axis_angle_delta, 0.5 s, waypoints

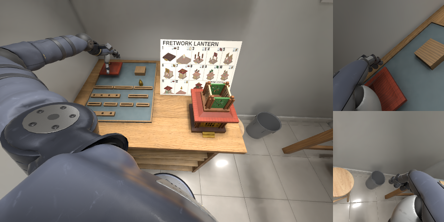R 529 -289 355, 0 0 -100, 100 0 0, 96, tips 15 -12 123, 21 106 124, 4 106 125, -13 107 122, -28 104 102. L 466 693 109, 3 -4 -100, -91 -42 -1, 96, tips 15 32 111, 21 -125 111, 4 -126 113, -12 -125 109, -29 -121 88. Base. Head 35 56. Camera 108 41 591, 46 32 -83, 58 -82 0

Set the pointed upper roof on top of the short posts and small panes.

right position: 0.0 0.0 0.0; thumb: 0.0 0.0 0.0
left position: 1.6 7.8 -3.4; rotation: 0.02 -0.02 1.00 9.2; thumb: 0.0 0.0 0.0; index: 0.0 0.0 0.0; middle: 0.0 0.0 0.0; ring: 0.0 0.0 0.1; little: 0.1 0.0 0.0
base: 0.0 0.0 0.0
head: -0.2 0.0
